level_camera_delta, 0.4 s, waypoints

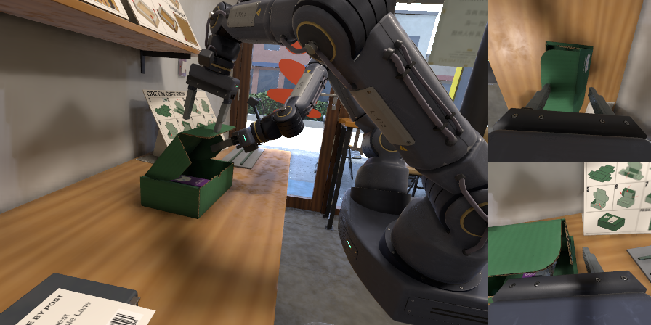R -61 179 771, -86 44 27, 31 1 95, 50. L -95 89 638, -24 97 8, -92 -25 28, 75. Base. Camera 1125, 2 28 96, 100 -9 0

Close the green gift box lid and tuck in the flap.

R532485489 L500500500500500500501 B500500500
